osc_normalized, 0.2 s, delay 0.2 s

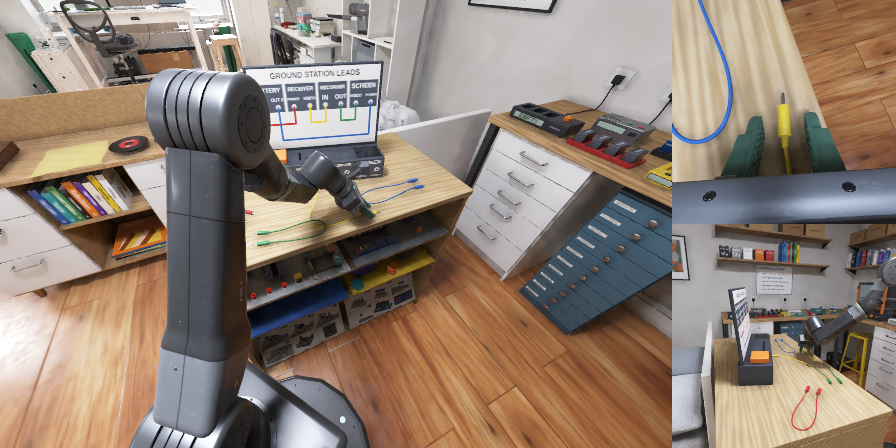R 73 -624 22, -49 -44 -75, -67 74 0, 34. Base. Head -60 45. Camera -129 -73 540, 36 -61 -71, -87 -50 0

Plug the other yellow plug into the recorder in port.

[-0.002, -0.001, -0.002, 0.000, 0.000, 0.000, 0.99, 0.000, 0.000, 0.000, 0.000, 0.000]
